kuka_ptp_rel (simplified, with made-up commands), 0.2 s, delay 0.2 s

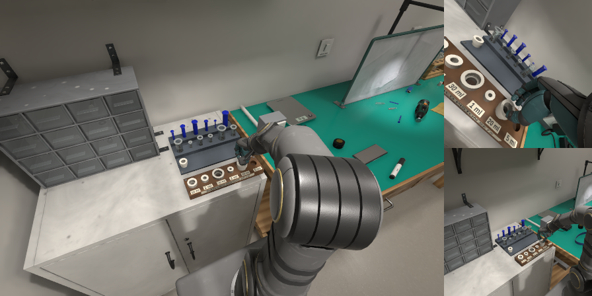R joints 23 -4 -7 131 43 25 -65, 411 -131 63, 0 0 -100, 100 -1 0, 19, tips 13 23 104, 20 55 105, 6 54 105. Torso joints 537. Base. Head -24 46. Camera 13 126 603, 63 -28 -72, -41 -91 0

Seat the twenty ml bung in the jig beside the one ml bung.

PTP_REL {A1 -0.25, A2 1.11, A3 -0.27, A4 0.57, A5 2.97, A6 -1.08, A7 -3.16}
GRIP(11.2)
SET_thumb({thumb_x 0.0, thumb_y 6.4, thumb_z -1.7})
SET_index({index_x -1.0, index_y -2.9, index_z 0.0})
SET_middle({middle_x 0.0, middle_y -2.5, middle_z -1.0})
